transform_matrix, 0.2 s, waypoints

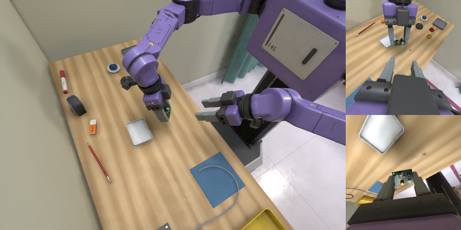R 564 -68 105, -26 24 -94, -60 -80 -4, 49. L 475 17 167, 43 -64 -64, -83 -56 -1, 46. Camera 751 231 631, -33 -44 -84, -86 50 7
right matrix: 0.761 -0.596 -0.256 0.564 -0.549 -0.802 0.236 -0.068 -0.346 -0.039 -0.937 0.105; gripper: 0.049
left matrix: 0.349 -0.831 0.433 0.475 -0.535 -0.556 -0.636 0.017 0.769 -0.009 -0.639 0.167; gripper: 0.046

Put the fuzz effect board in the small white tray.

right matrix: 0.952 -0.284 -0.114 0.615 -0.277 -0.958 0.074 -0.083 -0.131 -0.039 -0.991 0.078; gripper: 0.039
left matrix: 0.417 -0.851 0.319 0.467 -0.677 -0.525 -0.515 0.045 0.606 -0.001 -0.796 0.137; gripper: 0.060
